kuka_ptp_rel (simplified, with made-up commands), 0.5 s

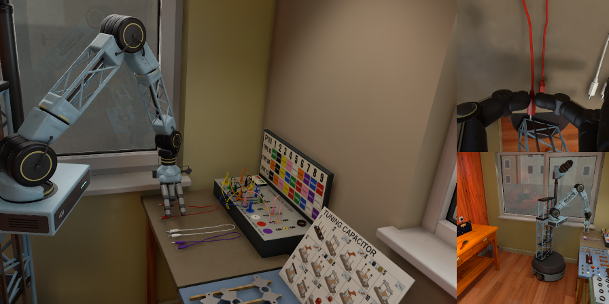R joints -48 39 0 119 -15 26 130, 443 382 813, 4 -13 -99, 37 -92 13, 4, tips 0 -16 158, 30 113 167, 0 12 160, -30 108 169. Torso joints 501. Base. Camera 609 -1118 1631, 4 93 -35, 100 -2 8

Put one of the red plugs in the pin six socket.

PTP_REL {A1 18.40, A2 -2.27, A3 6.74, A4 -0.14, A5 23.48, A6 -3.04, A7 -23.40}
GRIP(0.0)
SET_thumb({thumb_x 0.0, thumb_y 3.1, thumb_z -0.9})
SET_index({index_x 0.0, index_y -2.7, index_z 2.1})
SET_middle({middle_x 0.0, middle_y -4.0, middle_z -1.9})
SET_ring({ring_x 0.0, ring_y -5.1, ring_z 2.6})
